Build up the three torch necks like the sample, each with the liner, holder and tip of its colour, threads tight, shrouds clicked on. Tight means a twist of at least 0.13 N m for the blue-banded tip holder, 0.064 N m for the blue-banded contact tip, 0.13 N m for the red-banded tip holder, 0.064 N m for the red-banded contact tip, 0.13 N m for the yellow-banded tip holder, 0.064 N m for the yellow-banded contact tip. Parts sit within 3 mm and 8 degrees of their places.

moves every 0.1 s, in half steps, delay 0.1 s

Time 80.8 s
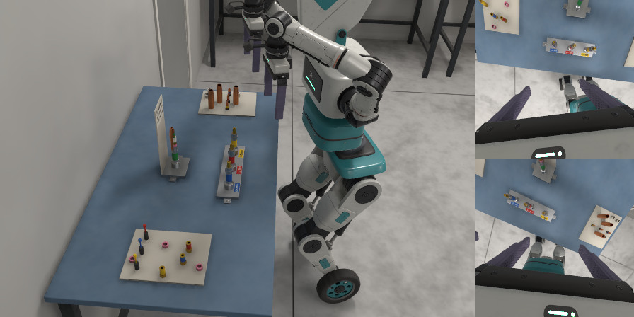C538 R521705645500600500480500598128e531672711 L537707577500600500480500598128e600664545

hold
B500500502
B500500508
B500500516
B500500524
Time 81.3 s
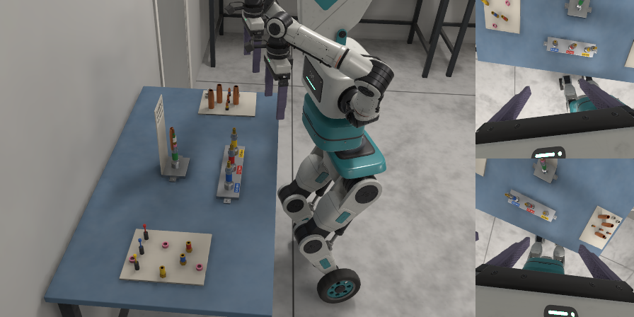C538 R521705644500600500478500598128e530672710 L538707576500600500478500598128e602664545

B500500531
L502500499 B500500538
R501500497 B500500545
B500500551
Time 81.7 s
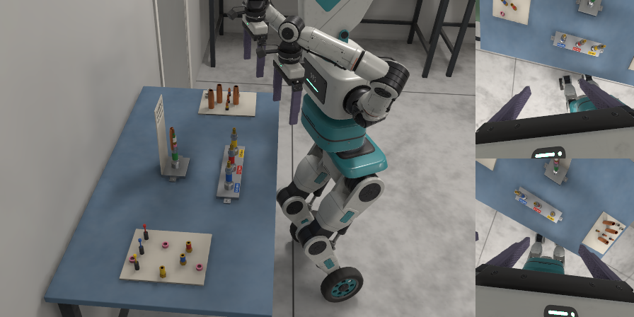C538 R523705634500600500468500595128e525672702 L547707568500600500468500595128e612664544

B500500557
B500500563
L502500499 B500500568
B500500571
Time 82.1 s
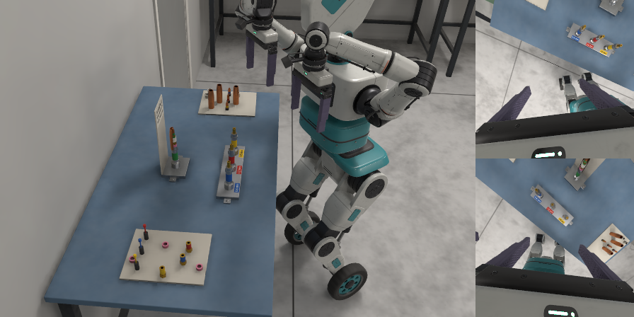C538 R528705617500600500452500587128e519672686 L564707557500600500452500587128e632664546

B500500574
B500500578
B500500580
B500500581
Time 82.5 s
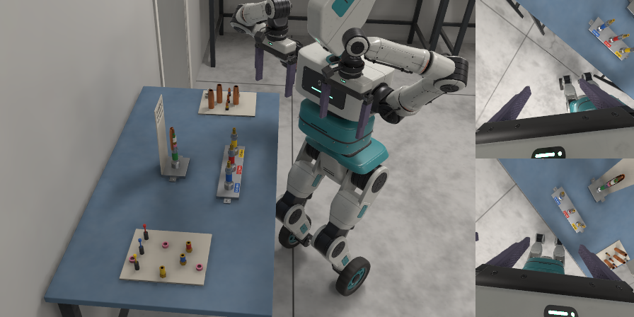C538 R540705599500600500432500574128e514672663 L589707549500600500432500574128e657664553

B500500581
B500500581
B500500580
B500500578
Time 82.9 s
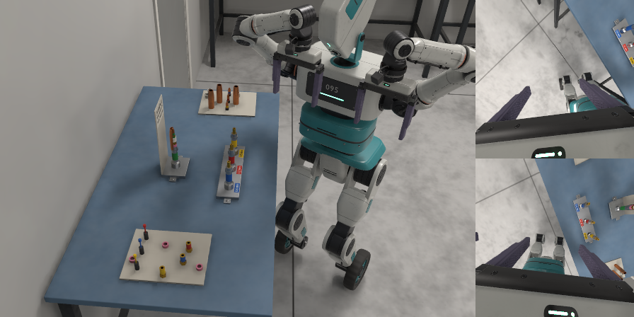C538 R556705582500600500416500554128e516672638 L617707546500600500416500554128e681664567

B500500575
B500500572
B500500569
B500500564
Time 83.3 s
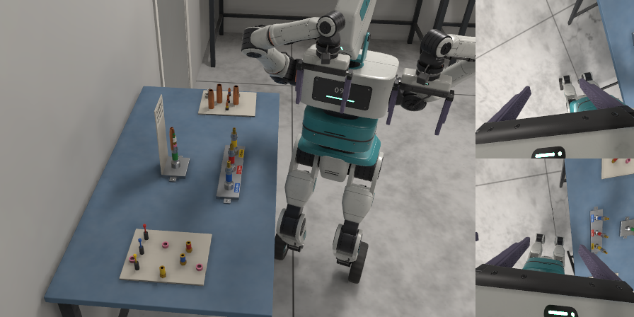C538 R575705571500600500406500534128e523672616 L642707550500600500406500534128e700664585

B500500558
B500500553
B500500547
L499500498 B500500540
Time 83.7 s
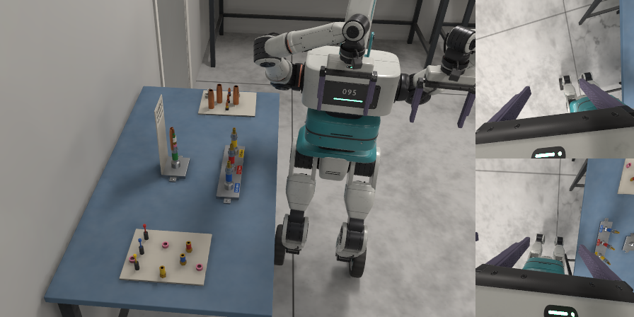C538 R591705566500600500401500517128e531672600 L660707556500600500401500517128e712664603

B500500533
B500500525
R498500501 B500500518
L497500499 B500500510
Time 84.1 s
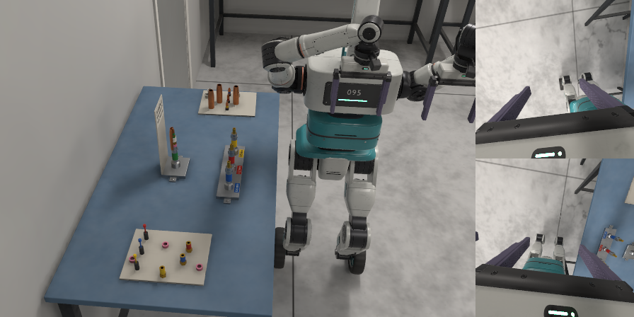C538 R599705564500600500400500507128e538672592 L669707561500600500400500507128e717664613

R497500499 B502500503
B510500497
B523500492
L500502496 B537500489
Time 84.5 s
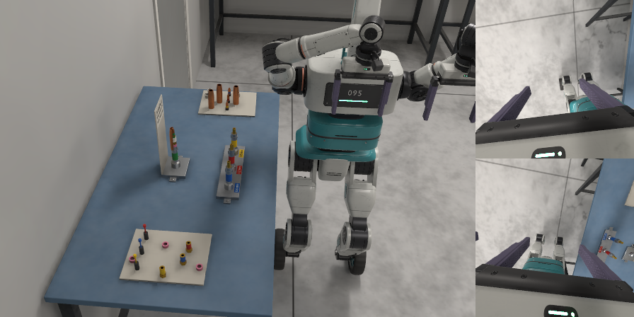C538 R599704562500600500400500507128e538672589 L669707559500600500400500507128e717664613

B548499486
B555499483
B559499482
R500500500 B560499482
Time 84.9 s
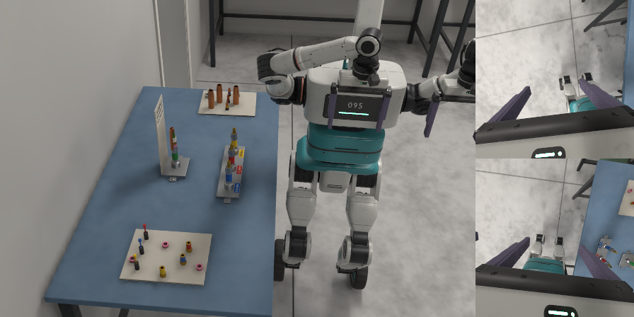C538 R593705540500600500401500512128e534672573 L663707534500600500401500512128e713664589

B558499482
B553499484
B545499487
B534500490
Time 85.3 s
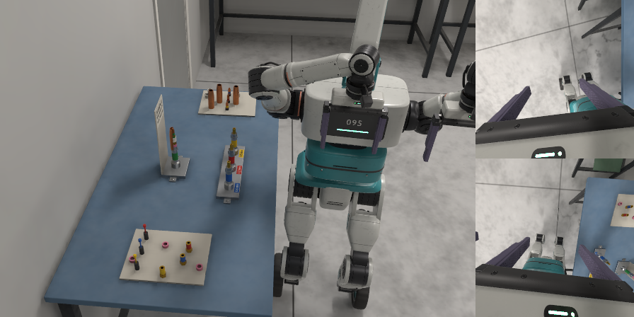C538 R584705516500600500401500517128e527672551 L654708506500600500401500517128e707664558

B521500493
B508500496
B501500496
B500500491
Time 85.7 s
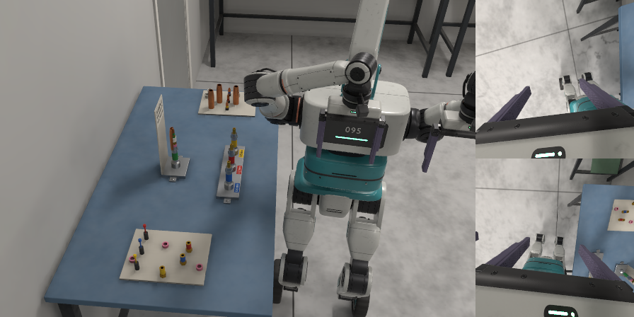C538 R581705509500600500402500519128e524672543 L650708498500600500402500519128e704664545

B501500484
B503500477
B504500470
L498500501 B505500464
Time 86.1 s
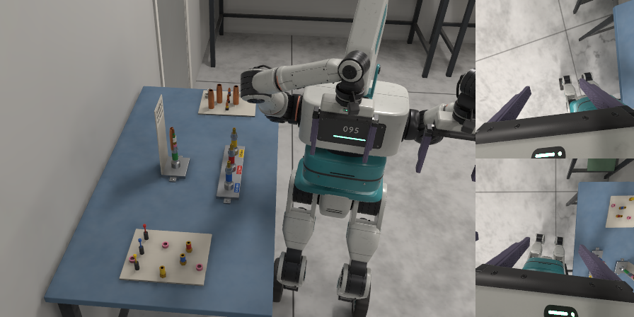C538 R576705510500600500403500524128e521672546 L645707495500600500403500524128e702664540

R498500501 B505500458
B506500453
B506500447
L499500498 B507499442
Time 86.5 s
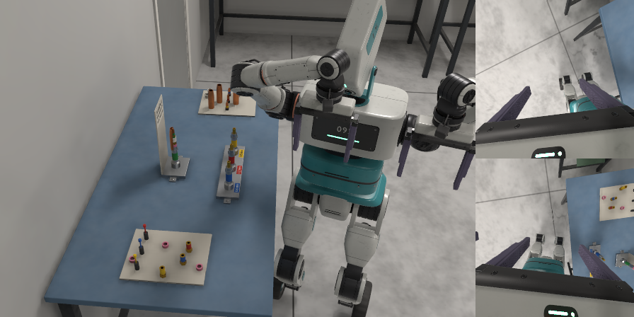C538 R564705513500600500407500537128e515672555 L630707488500600500407500537128e693664526

B507499437
B508500433
L498500501 B508500430
R500500500 B508499426
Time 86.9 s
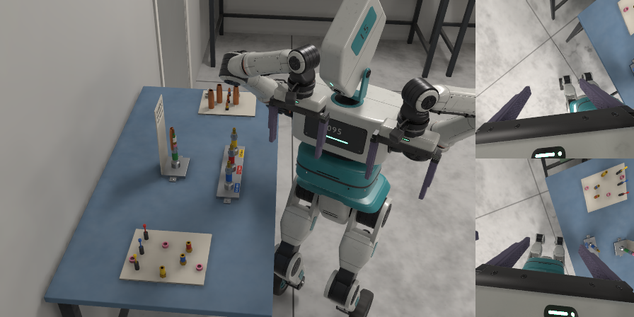C538 R546705520500600500416500555128e507672571 L606708483500600500416500555128e676664508

B508499423
B509499421
B509500420
R500500500 B509500418
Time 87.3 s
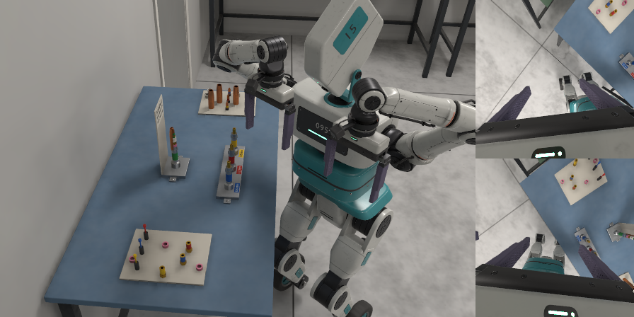C538 R528705533500600500432500573128e502672591 L577707483500600500432500573128e651664490

B510499417
B510499418
B509499418
B509499419
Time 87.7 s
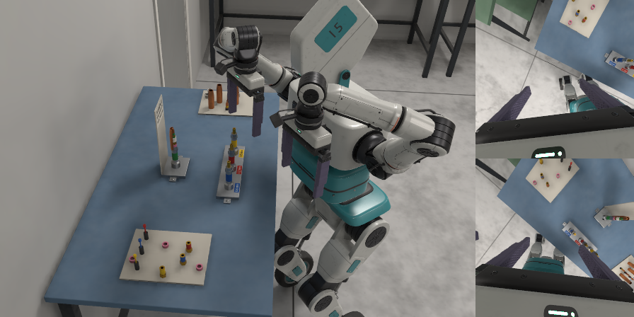C538 R512705551500600500453500588128e502672614 L547708490500600500453500588128e621664478

B509499421
B509500423
B508500426
B508500429
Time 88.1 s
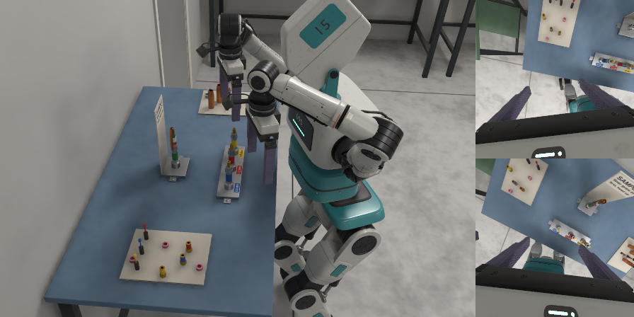C538 R502705571500600500476500597128e508672635 L521708504500600500476500597128e590664475

B508499433
B507499437
B506500441
B506500446
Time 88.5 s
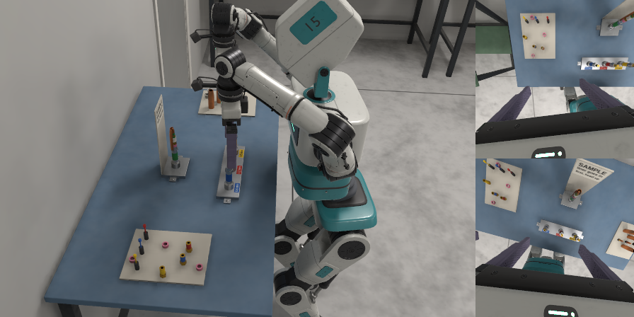C538 R497705590500600500496500600128e517672652 L502708520500600500496500600128e563664478

B506500451
R499500498 B505500457
L502500499 B504500463
B504500470
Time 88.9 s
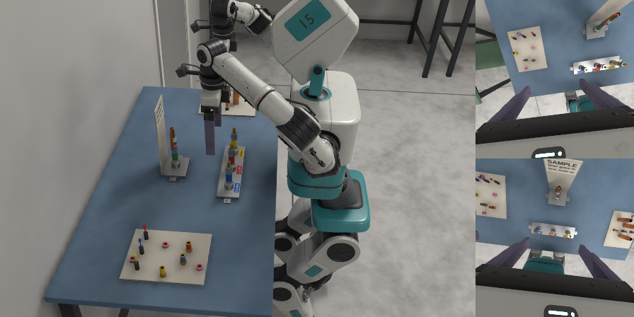C538 R497705603500600500510500599128e525672662 L491708533500600500510500599128e544664483

B503500476
L499500498 B502500483
B501500490
R501500497 B500500496
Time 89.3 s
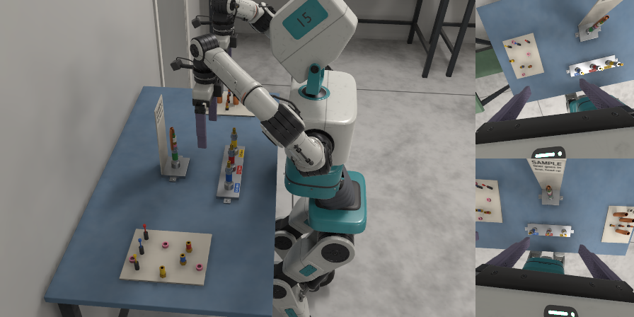C538 R497705609500600500517500599128e530672667 L487707540500600500517500599128e535664487

hold
hold
hold
hold
L498500496
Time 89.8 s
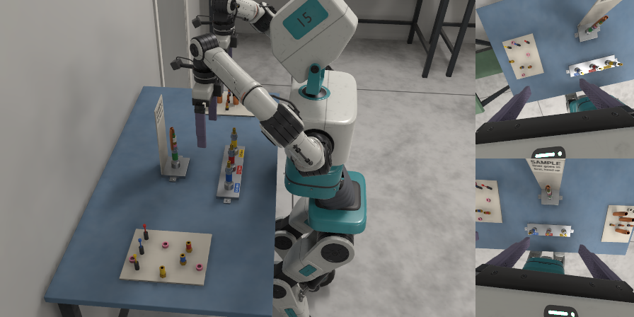C538 R497705609500600500517500598128e530672667 L487707540500600500517500598128e535664487

L496498491501496502500
L494494481502492504500
L491490469503490503500e518502485
L486488460504488505500e522504481
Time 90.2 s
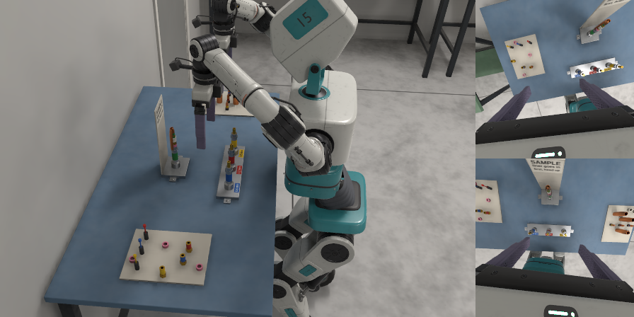C538 R497705609500600500517500598128e530672667 L486707537498600501514499599128e536665486

L484488450505484506500e526508475
L484488439508480507500e531512471
L483488429508478507500e534514467
L485490419509476509500e536518464
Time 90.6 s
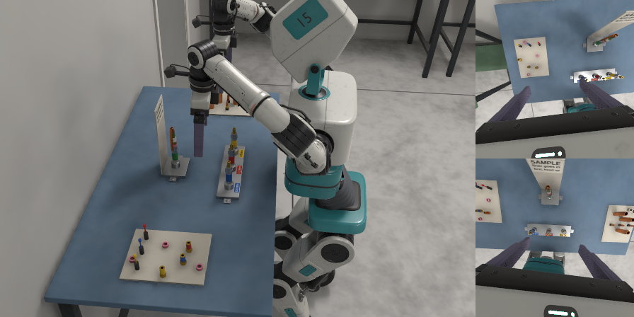C538 R497705609500600500517500598128e530672667 L483704525493600506500494600128e541667480

L487494412510474508500e539524460
L490500404514472507500e538532459
L492506399515472504500e538538457
L497516396515472504500e536542458
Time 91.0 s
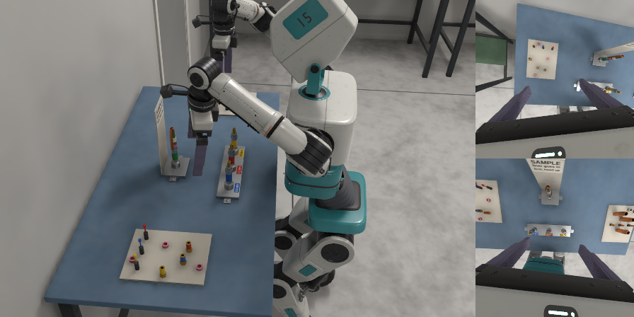C538 R497705609500600500517500598128e530672667 L480703504485598514481483597128e550672471

L499528395517472503500e536550458
L501540399518474501500e530556460
L500554403519476498500e523562463
L498566413519476498500e518566466
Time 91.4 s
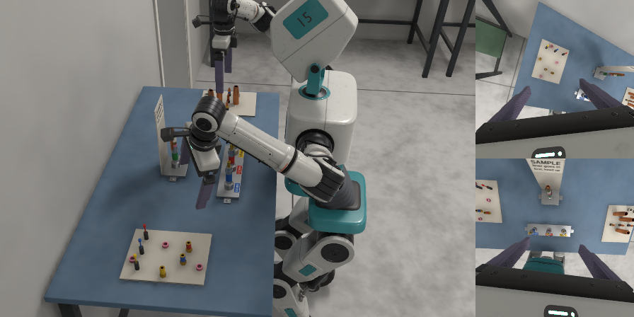C538 R497705609500600500517500598128e530672667 L480710482480595525462469587128e557684462

L497578425520480495500e510570469
L494586439519484494500e501572473
L488594455518488492500e488572479
L482600471517492488500e478570486
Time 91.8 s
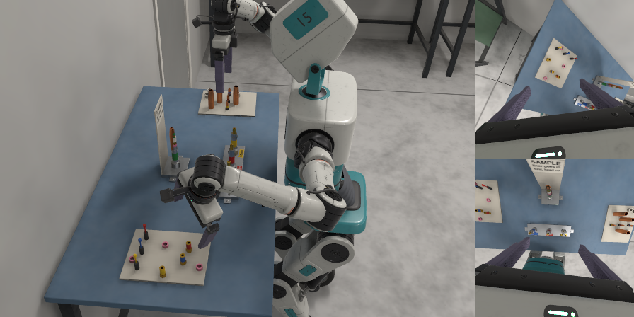C538 R497705609500600500517500598128e530672667 L479728466478590538449457575128e559700454

L476600487514494487500e467568491
L468596501510498489500e461566496
L461590515508502490500e450558501
L456582529504504489500e445550509
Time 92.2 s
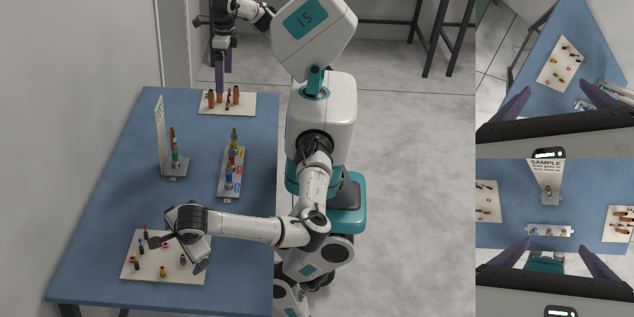C538 R497705609500600500517500598128e530672667 L473750465485587547444453568128e552715452

Re500500500 L455574536500508489500e440540514
L452562539496510491500e436530518
L446550546492512493500e432518524
Re501498502 L449540547488512492500e434506528
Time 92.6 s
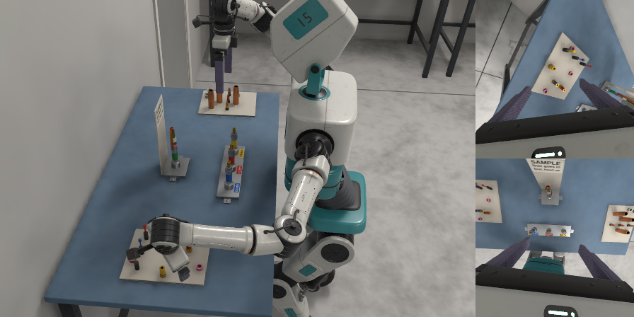C538 R497705609500600500517500598128e530672667 L462765473495588548445458572128e539725455

L452526539485512496500e440496527
L454514534483512497500e443490530
L457506530479512498500e448482530
Re501496502 L459498525478512501500e455474531
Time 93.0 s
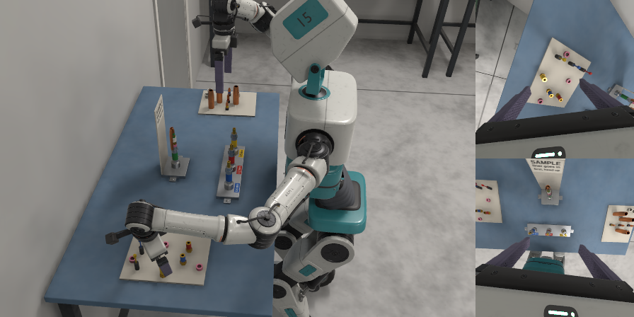C538 R497705609500600500517500598128e531672667 L452770481503593537450469581128e524724462

Re503498501 L460488518478510501500e459470530
L464482512477508504500e467472528
L467478508477506504500e475470527
L470474502479506503500e473468528
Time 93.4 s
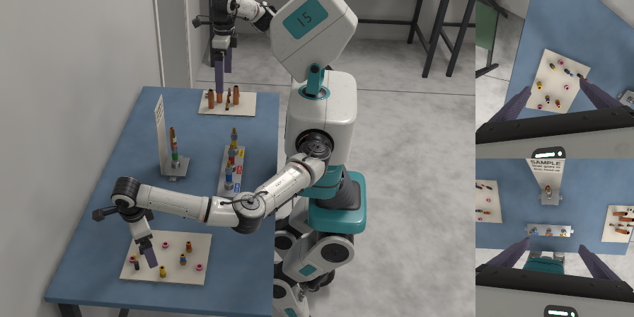C538 R497705609500600500517500598128e531671667 L443767485504598521457483589128e515718469

L473472499480504505500e478470523
L478476499483504506500e484472518
L481478497485504505500e490476516
L485478496488502503500e493480514
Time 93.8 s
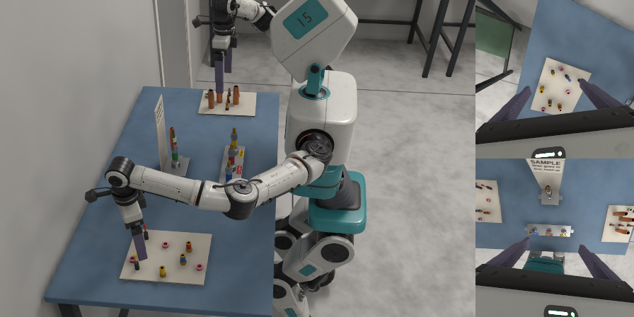C538 R497705609500600500517500598128e531671667 L438762485502600506460495592128e510712474

L489482496490500502500e494484511
L495490498
L497496499498500501500
hold
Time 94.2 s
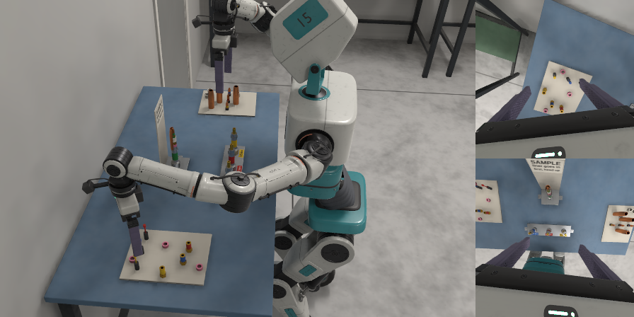C538 R497705609500600500517500598128e531671667 L436758484500600500461500592128e508708477

hold
hold
R501502513500502500500
R503506527500506500460e512498527 L500504500500500500460
R504518553500508500460e532490551 L501532502500500500460
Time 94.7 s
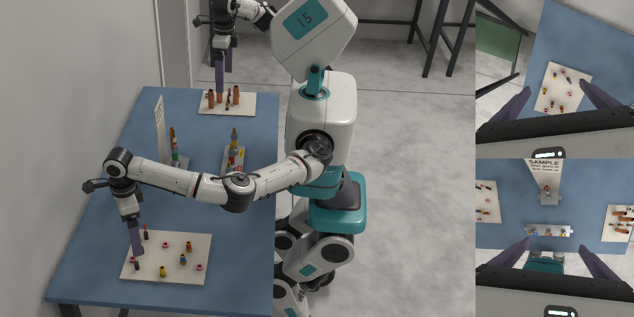C538 R497705611500600500519500598128e531672668 L436758484500600500461500592128e508708477

R508532576500508500460e552488571 L501560502500500500460
R510542590500510500500e559494579 L500564500
R510546594500510500500e551510580 L500550500500500500460
R510546596500510500460e540528579 L500530500500500500460
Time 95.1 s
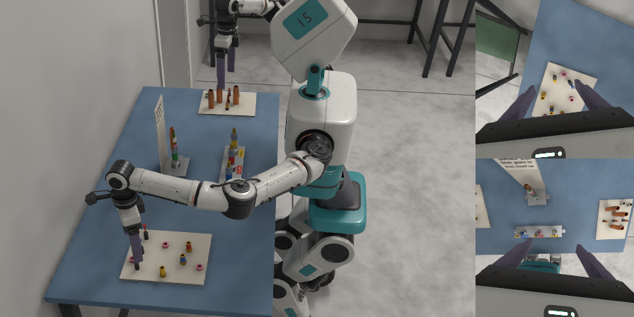C538 R499713628500600500526500597103e541670682 L436770484500600500461500592092e509712475

R509548597500510500460e536540576 L500516500501500502460
R509548597501510497460e537542569 L500508500501500502460
R510548596501508497460e539544563
R510548594502508499500e542546560
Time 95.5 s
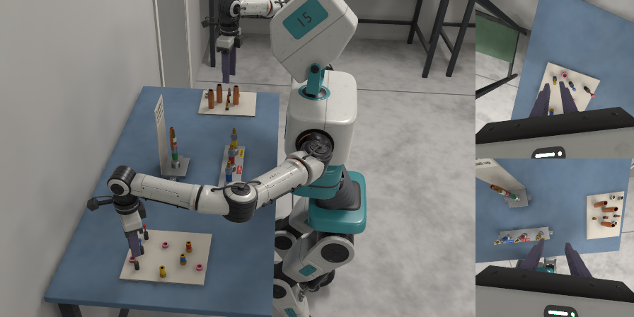C538 R501724650500600499533501594043e550678700 L436773484500600500461499592024e510714474

R510548594502510499500e544548555
R510548596502510499500e546548548
R509548597502510499500e546550543
R509548597502510499500e546548539 L500498500
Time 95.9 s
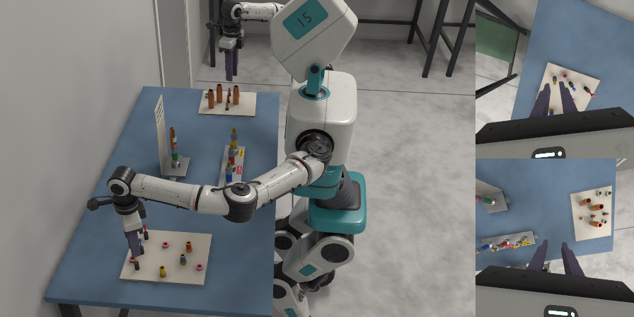C538 R503735671500600499539500592036e560689712 L436773484500600501461499592024e510714474

R510548594501510502500e548548533
R510548594501510502500e545546528
R510548596502508499500
R510548596502508499500
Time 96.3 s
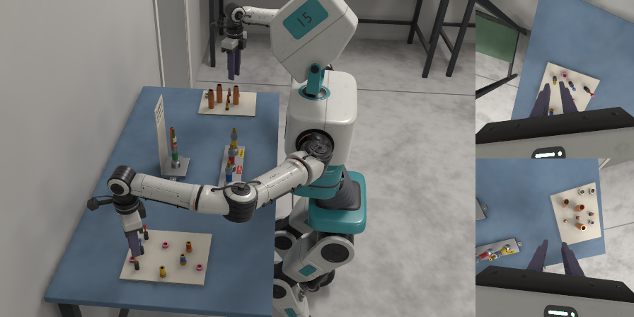C538 R505745692500600499546501589036e570700720 L436773484500600501461499592024e510714474

R510550594502510499500
R508548595503510501500
R508548595503510501500
R509548593502510499500
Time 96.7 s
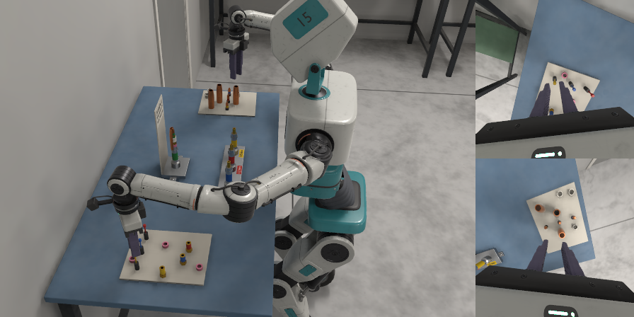C538 R507756714500600499552500585036e578709723 L436773484500600501461499592024e510714474

R509546588500510500500
R507538569501508502500
R503528547503508501500
R500518524503506501500
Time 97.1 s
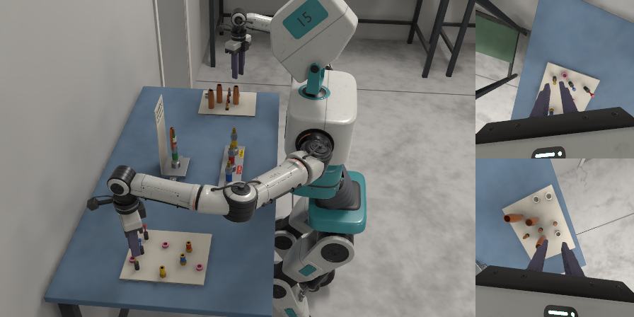C538 R509766731500600499558501581036e582714724 L436773484500600500461499592024e510714474

R499512507
R500506500502502499500
hold
R499498498500500500500
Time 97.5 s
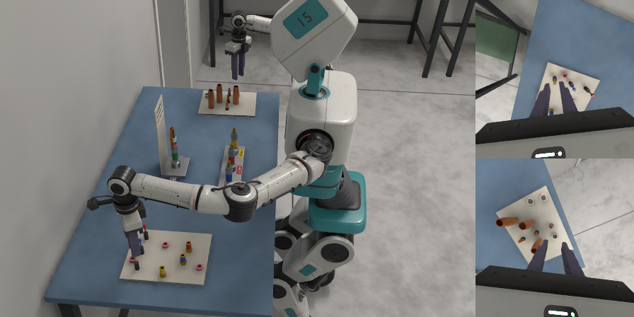C538 R509768733500600500560500580036e582715724 L436773484500600500461499592024e510714474

R500498500
L500502500
L498512501
L498522501
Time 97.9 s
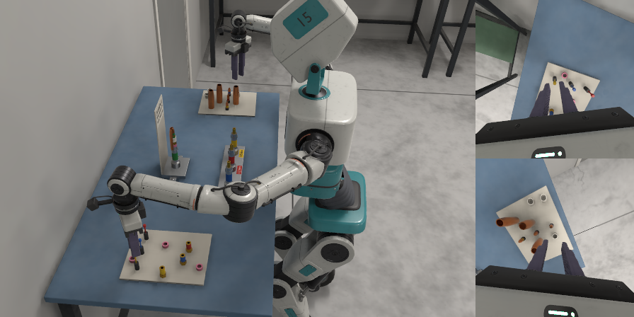C538 R509768733500600500560500580036e582715724 L436774484500600500461499592024e510714474

L498524501
L497520499
L499512498
L500506500
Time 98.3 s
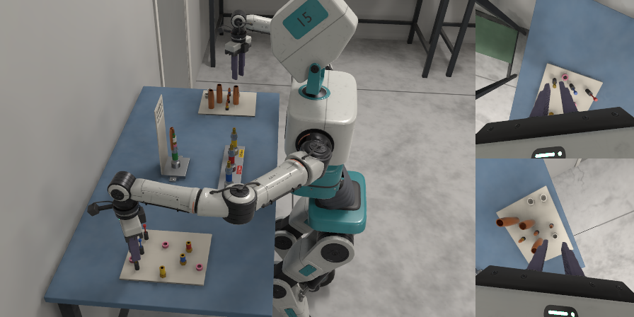C538 R509768733500600500560500580036e582715724 L435778484500600500461500592024e510715474

L500502500497500499500
hold
L501500502500500500500
L501500502501500502482
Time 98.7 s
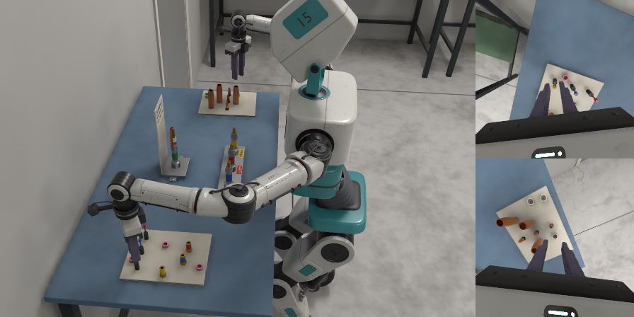C538 R509768733500600500560500580036e582715724 L435779484500600499461501592024e509715474

L500500500
L499502498500500500500
hold
hold
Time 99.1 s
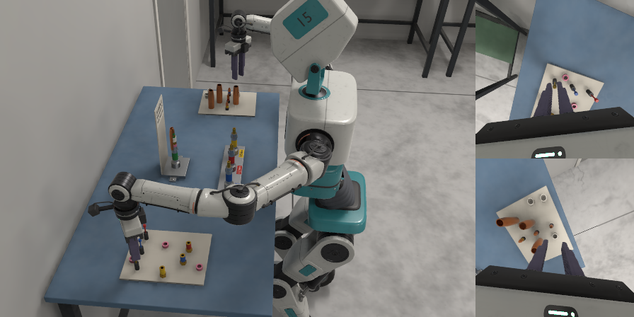C538 R509768733500600500560500580036e582715724 L435779484500600500461500592009e510716474

L500500500
hold
L500500500500500500497
L500500500500500500497
L500500500500500500497
L500500500500500500497
L500496500500500500497
L500478500500500500497
L501456502500500500497
L502434505500500500497
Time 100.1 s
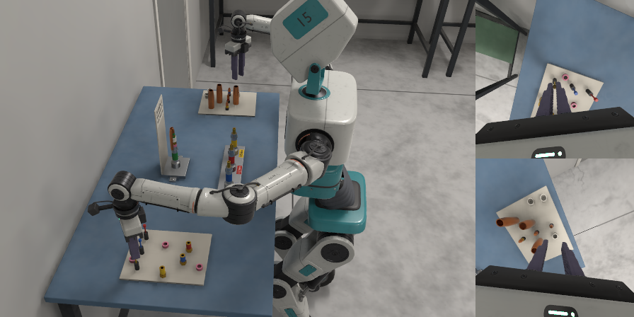C538 R509768733500600500560500580036e582715724 L435777484500600500461500592009e510715474

L506424513500500500497
L520430539
L534444566
L543458581
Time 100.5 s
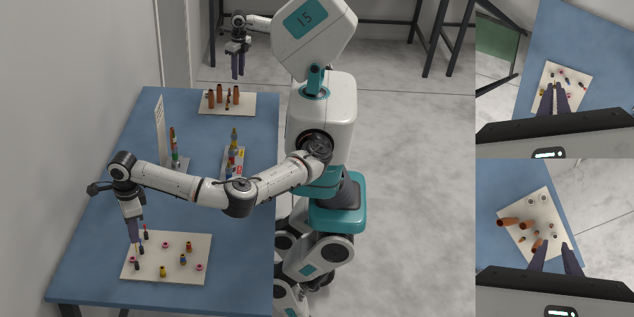C538 R509768733500600500560500580036e582715724 L437762489499600500461500592009e510710475

L547468591501500497500
L549478594
L550484596e497486508
Re502494499 L548488597e494484511
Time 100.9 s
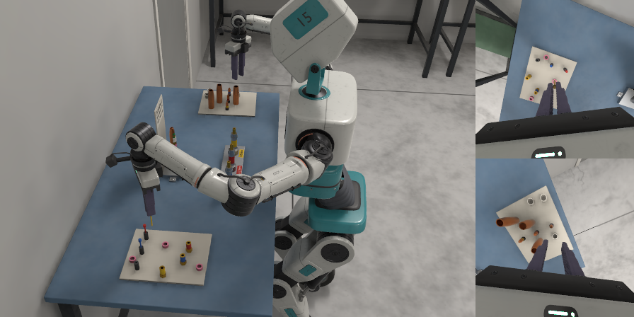C538 R509768733500600500560500580036e582715724 L447754508499600499461501592009e511708474

L548490597
L550492596
L551492598
L549492599
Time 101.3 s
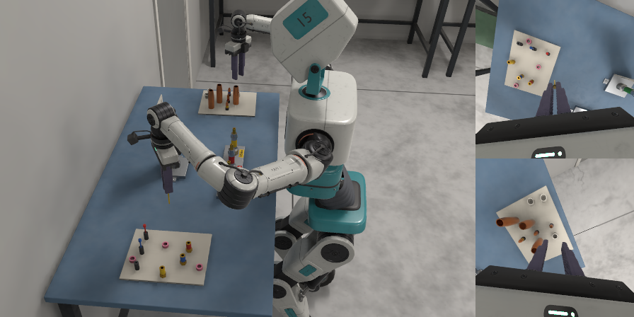C538 R509768733500600500560500580036e583714724 L458752529499600499461501592009e509705478

L548492597e476478539
L549492594e476476544
L550490596e475478551
L548490597e475476557
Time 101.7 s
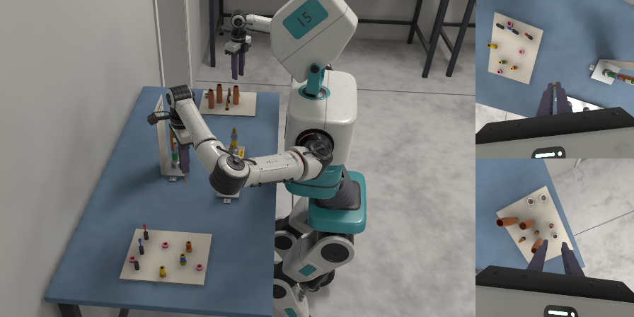C538 R509768733500600500560500580036e583714724 L469750550500600499461501592009e503700486

L547490595
L549490594
L549490594
L547490595
